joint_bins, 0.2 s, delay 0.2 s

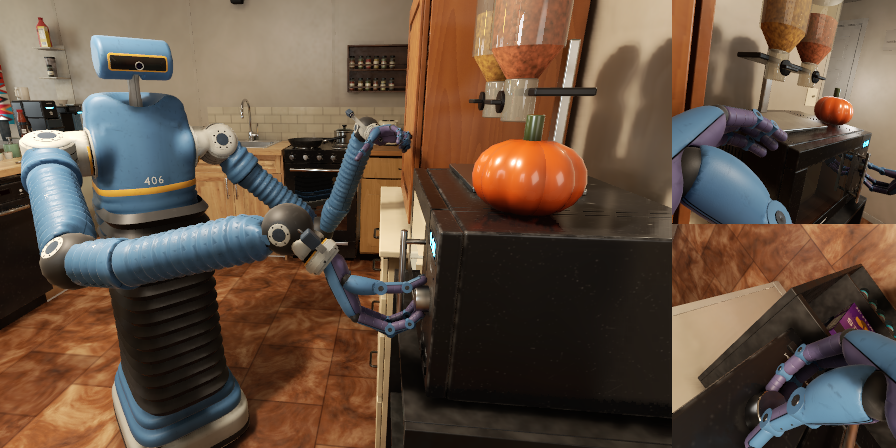R joints 76 5 -53 57 -132 52 -11, 1084 138 988, 71 71 0, 16 -17 -97, 38, tips 15 13 144, 23 65 142, 6 66 142, -10 59 137. L joints 26 39 30 122 71 -72 46, 630 491 1142, 51 -75 -42, -85 -37 -37, 116, tips 15 27 139, 23 -111 142, 6 -111 142, -11 -111 137. Torso joints 292. Camera 1435 -300 1290, -75 59 -31, 62 78 0

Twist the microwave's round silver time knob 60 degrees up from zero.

127 122 148 113 164 139 131 51 128 128 128 128 128 128 128 128 128 128 128 128 128 128 128 128 128 128 128 255 128 128 128 128 128 128 128 128 128 128 128 128 128
